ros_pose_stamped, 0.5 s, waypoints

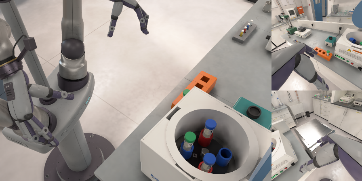R 339 -288 345, 46 37 -81, 25 -93 -28, 106, tips 41 1 138, 29 125 133, 5 122 138, -18 118 133. L 366 109 339, 17 -37 -91, -79 -61 10, 106, tips 17 12 136, 28 -115 137, 6 -116 138, -18 -116 134. Camera 667 -553 874, -25 60 -76, 93 37 -1
right_pose: {position: {x: 0.3391, y: -0.2875, z: 0.3451}, orientation: {x: -0.947, y: -0.088, z: -0.260, w: 0.170}}
right_gripper: {position: 0.1056}
right_thumb: {thumb_x: 0.0409, thumb_y: 0.0013, thumb_z: 0.1381}
right_index: {index_x: 0.0294, index_y: 0.1246, index_z: 0.1333}
right_middle: {middle_x: 0.0055, middle_y: 0.1222, middle_z: 0.1376}
right_ring: {ring_x: -0.0179, ring_y: 0.1184, ring_z: 0.1334}
left_pose: {position: {x: 0.3661, y: 0.1086, z: 0.3394}, orientation: {x: 0.881, y: -0.424, z: 0.162, w: 0.133}}
left_gripper: {position: 0.1056}
left_thumb: {thumb_x: 0.0165, thumb_y: 0.0121, thumb_z: 0.1358}
left_index: {index_x: 0.0284, index_y: -0.1149, index_z: 0.1373}
left_middle: {middle_x: 0.0055, middle_y: -0.1156, middle_z: 0.1378}
left_ring: {ring_x: -0.0176, ring_y: -0.1161, ring_z: 0.1338}

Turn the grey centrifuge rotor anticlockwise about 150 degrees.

right_gripper: {position: 0.0328}
right_thumb: {thumb_x: 0.0654, thumb_y: 0.1117, thumb_z: 0.0835}
right_index: {index_x: 0.0332, index_y: 0.1553, index_z: 0.1098}
right_middle: {middle_x: 0.0055, middle_y: 0.1656, middle_z: 0.1155}
right_ring: {ring_x: -0.0213, ring_y: 0.1550, ring_z: 0.1125}
